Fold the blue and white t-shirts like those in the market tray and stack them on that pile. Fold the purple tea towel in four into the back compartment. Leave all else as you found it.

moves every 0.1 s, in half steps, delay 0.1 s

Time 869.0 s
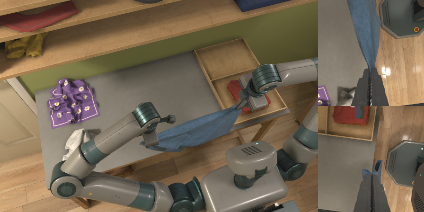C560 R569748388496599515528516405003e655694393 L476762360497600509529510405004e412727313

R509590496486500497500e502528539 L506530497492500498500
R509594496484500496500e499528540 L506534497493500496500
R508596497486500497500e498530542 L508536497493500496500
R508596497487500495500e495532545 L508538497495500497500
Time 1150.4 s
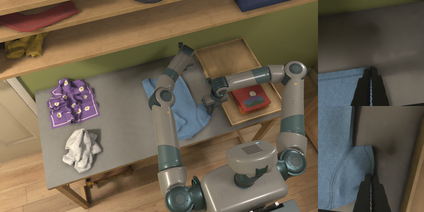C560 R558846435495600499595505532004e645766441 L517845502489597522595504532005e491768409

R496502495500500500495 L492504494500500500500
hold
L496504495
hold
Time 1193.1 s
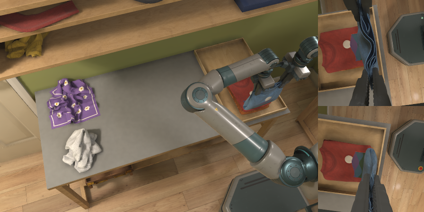C560 R636787438488599496528499404008e726701450 L606787429515599504528499404008e523722385

R492548529487500495500 L492550529485500494500
R490538542482500495500 L488538541482500495500
R488530550482500495500 L486528549482500495500
R486524553482500495500 L486522553482500495500
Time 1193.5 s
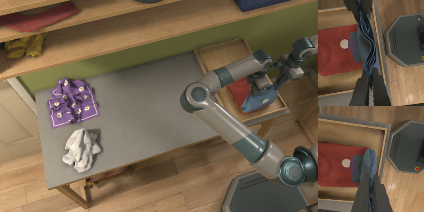C560 R635795443491599488528491405008e723709454 L605795434518598496528491405008e524728389

R486522553484500496500 L486522553483500493500
R485524551484500496500 L484524553485500494500
R485526551487500495500 L485526551487500495500e523526534
R485530551487500495500 L485530551488500498500
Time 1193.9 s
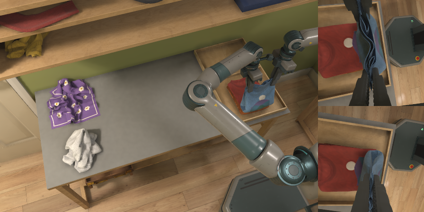C560 R632799452493597478528481406008e719717458 L602799443521597486528481406008e527733394

R486532549487500495500 L486532549488500498500
R487536547487500495500 L487536547487500495500
R487536547488500496500 L487536547487500495500
R486538545488500496500 L488538545487500495500
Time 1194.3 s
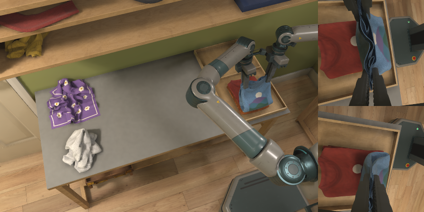C560 R630804459496596472528474408008e715723460 L600804450522595480527474407008e530736399

R487540543488502496500 L487540543488500496500
R488544541488502496500 L488542541488500498500
R490546540487500495500 L489546539488500498500
R490548537487500495500 L490548537488500498500e546536542
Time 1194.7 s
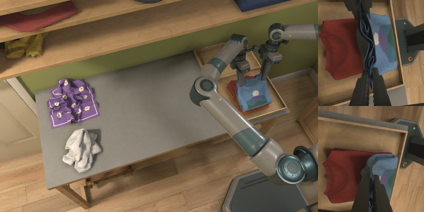C560 R627812468498593464526466410008e706734462 L598811459525593472526465410008e537744406

R491548536488500496500 L491550536488500496500
R490550533488500496500 L490550533488500496500
R492552529488500496500 L492552529488500496500
R491554527488500496500 L492554528490500497500
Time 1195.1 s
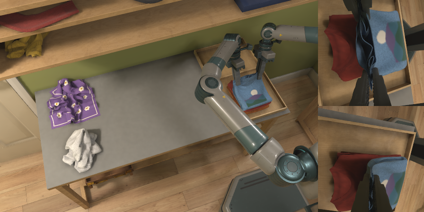C560 R626820474500590457526458413008e698743462 L596820465527590465525458413008e544750412

R493554526490500497500 L493554526490500497500
R496548521492500498500 L494546520492500498500
R498538512494500499500 L497536514494500499500
R499522506496500498500 L499522506496500500500
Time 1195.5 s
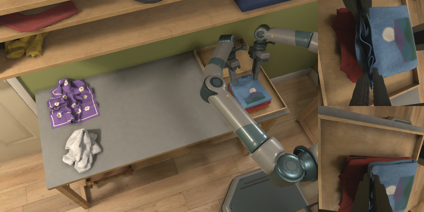C560 R624828478501587451525453416008e690752460 L595828469529587460525453415008e550757416

hold
hold
hold
hold
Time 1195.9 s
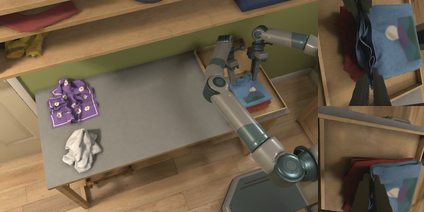C560 R624830479502587450525451416008e688754460 L594830470529586458524451416008e552758417

hold
hold
R505498494502500501506 L501498494502500501505
R505494491502500501527 L503494490502500501526
R506486492 L503486490
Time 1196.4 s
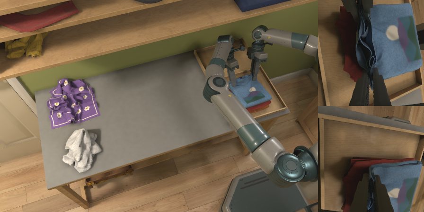C560 R624830478502587450525452416035e689754460 L594830470529586458524451416034e551758416

R504478497 L502478496501500503503
R500474509502500501500 L499474511502500501500
R495474522504500502503 L494474524504500502500e529486517
R490478537 L490478537e541486526
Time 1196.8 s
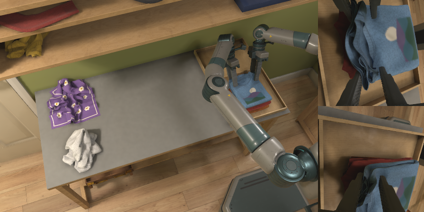C560 R624827479502587451525452416038e690752460 L594827470528587459525452416037e551757416

R486480549506500501500 L484478548505500503500e552490529
R483480554512500502500 L485480555512500504500
R483480554518500505500 L484480557519500507500
R488478545526500507500 L488478545525500508500
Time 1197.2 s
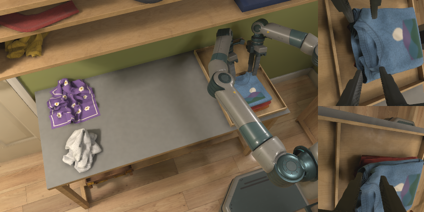C560 R621824489500590456525457413038e681752457 L592824480527589464525457413037e558754420

R492476532529500508500e529454508 L490474533530500511500
R498470517536500509500e568428517 L494470515535500511500
R501466503539500511500 L499466502539500511500
R504460488543500513500 L503460490543500513500
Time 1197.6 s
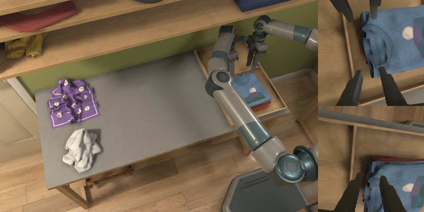C560 R620820493496596473527475407038e690741460 L590820484521596480528475407037e550747416

R508458477542500515500 L508458480544500511500
R509458473536500514500 L511460474536500509500e437454447
R510466472526500511500 L512466472527500505500
R507478481514500507500 L507478481516500504500
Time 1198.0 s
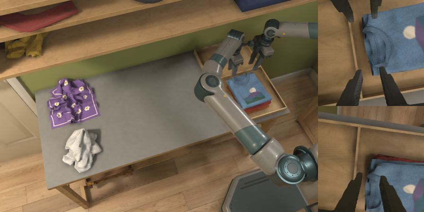C560 R621814490490599494528497404038e704728460 L591814481515599502528497404037e538739406

R504490488
R502496496502500501500 L502496496
hold
hold
